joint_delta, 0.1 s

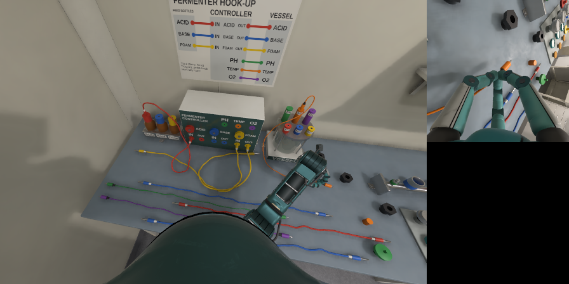R joints 48 25 98 5 -85 105, 385 -445 64, -16 -64 -75, -93 -15 33, 0, tips 0 -7 153, 6 3 154, -7 4 154. Torso joints 657. Base. Camera 105 -1 695, 61 -1 -79, -1 -100 0

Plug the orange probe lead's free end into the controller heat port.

R500500500499500500501t500513493i484491490m515491490 B500500500
